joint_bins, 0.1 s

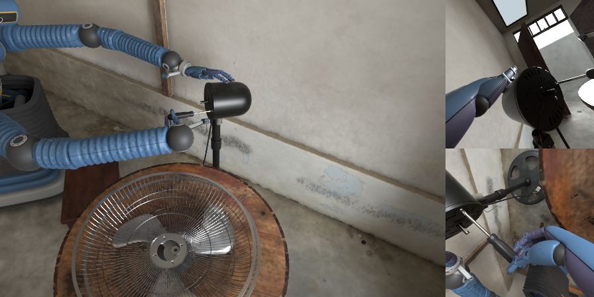R joints 135 59 -98 49 147 -104 91, 879 -587 843, -1 100 2, 0 2 -100, 21, tips 13 27 144, 24 62 143, 6 62 143, -11 46 135. L joints 127 -15 -93 36 85 -9 32, 1055 -465 816, 32 -69 -65, -65 34 -68, 15, tips 62 -120 84, 30 -147 124, -13 -153 129, -20 -142 126. Torso joints 12. Camera 765 -1476 1616, 23 65 -73, 96 -29 5

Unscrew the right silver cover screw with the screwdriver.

134 126 125 129 114 127 127 13 128 128 128 128 128 128 128 128 128 128 128 128 128 128 128 128 128 128 128 0 128 128 128 128 128 128 128 128 128 128 128 128 128
